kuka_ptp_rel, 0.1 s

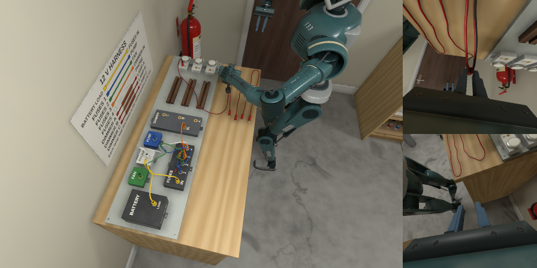R joints 47 98 -62 127 122 -57 111, 305 -277 146, 4 62 -79, 100 -9 -1, 26. L joints 86 56 -106 107 133 -41 105, 422 103 123, -3 -78 -63, 99 -8 6, 13. Torso joints 450. Base. Camera 378 1076 1019, 11 -52 -85, -98 -22 1

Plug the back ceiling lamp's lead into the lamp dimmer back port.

L: PTP_REL {A1 3.54, A2 -0.24, A3 0.52, A4 -1.02, A5 -2.47, A6 -4.71, A7 -0.34}
L: GRIP(0.1)
